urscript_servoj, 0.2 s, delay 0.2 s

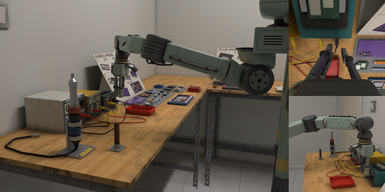R joints -27 107 95 73 -104 -88 -51, 844 -111 845, 7 0 -100, 9 -100 0, 26. Torso joints 557. Base. Camera 156 1048 1121, 42 -88 -21, -90 -43 0
servoj([-0.4635, 1.8633, 1.6513, 1.2755, -1.8164, -1.5325, -0.8959])
rq_move(200)
set_torso([0.557])
set_base([0.000, 0.000, 0.0000])

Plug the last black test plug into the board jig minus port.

servoj([-0.5764, 1.9429, 1.4880, 1.4939, -1.8786, -1.6424, -1.0397])
